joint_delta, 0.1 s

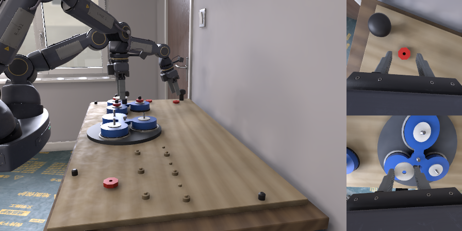R joints -26 39 8 88 -25 66 38, 457 -1 146, 0 -1 -100, 13 -99 1, 43. L joints 8 64 -13 32 -9 60 3, 738 376 78, 33 9 -94, 25 -97 0, 53. Torso joints 519. Base. Camera 448 -1061 358, 18 95 -27, 98 -19 0

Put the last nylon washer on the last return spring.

R482517502506500482523490 L500501500499500500500500 B500500500
